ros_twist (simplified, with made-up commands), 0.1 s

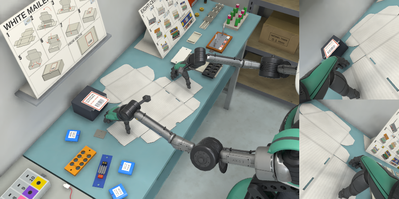R 627 -167 870, -11 3 -99, 95 -28 -11, 88, tips 15 -4 125, 21 98 125, 4 99 125, -12 99 122, -28 99 105. L 732 199 865, -3 1 -100, -96 26 3, 88, tips 15 4 125, 21 -98 126, 3 -99 125, -12 -99 122, -28 -99 105. Base. Camera 143 902 2062, 35 -56 -75, -85 -52 -1

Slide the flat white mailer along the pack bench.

right_twist: {linear: {x: -0.023, y: 0.005, z: 0.003}, angular: {x: 0.00, y: 0.00, z: 0.00}}
right_gripper: {position: 0.088}
right_thumb: {thumb_x: 0.000, thumb_y: 0.000, thumb_z: 0.000}
right_index: {index_x: 0.000, index_y: 0.000, index_z: 0.000}
right_middle: {middle_x: 0.000, middle_y: 0.000, middle_z: 0.000}
right_ring: {ring_x: 0.000, ring_y: 0.000, ring_z: 0.000}
right_little: {little_x: 0.000, little_y: 0.000, little_z: 0.000}
left_twist: {linear: {x: -0.028, y: 0.009, z: 0.005}, angular: {x: 0.04, y: 0.09, z: 0.01}}
left_gripper: {position: 0.087}
left_thumb: {thumb_x: 0.000, thumb_y: 0.000, thumb_z: 0.000}
left_index: {index_x: 0.000, index_y: 0.000, index_z: 0.000}
left_middle: {middle_x: 0.000, middle_y: 0.000, middle_z: 0.000}
left_ring: {ring_x: 0.000, ring_y: 0.000, ring_z: 0.000}
left_little: {little_x: 0.000, little_y: 0.000, little_z: 0.000}
cmd_vel: {linear: {x: 0.000, y: 0.000}, angular: {z: 0.00}}
